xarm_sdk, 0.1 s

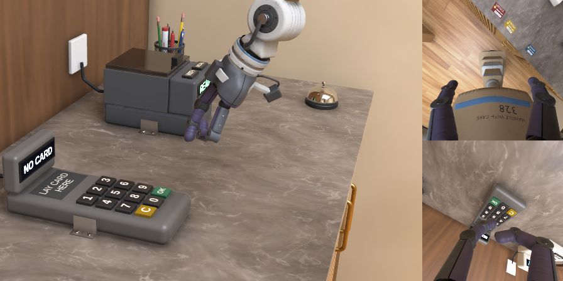R 271 -599 161, 35 -37 -86, 31 91 -27, 0, tips 0 0 147, 0 11 108. L 283 -12 474, 0 0 -100, 0 -100 0, 126, tips 0 75 146, 0 -74 147. Camera 759 308 587, -46 -80 -39, -88 48 6
right.set_servo_cartesian([271.3, -599.1, 161.5, -162.8, 25.4, 169.1])
right.set_gripper_position(0)
right.move_thumb(0.0, -0.3, 146.5)
right.move_index(0.0, 11.3, 108.5)
left.set_servo_cartesian([283.4, -12.1, 473.9, -179.9, 0.2, 0.0])
left.set_gripper_position(850)
left.move_thumb(0.0, 74.6, 146.0)
left.move_index(0.0, -74.1, 146.5)

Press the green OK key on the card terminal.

right.set_servo_cartesian([264.0, -591.8, 171.8, -162.9, 25.2, 169.0])
right.move_index(0.0, 11.6, 108.7)
left.set_servo_cartesian([283.6, -12.7, 473.8, -179.9, 0.2, 0.0])
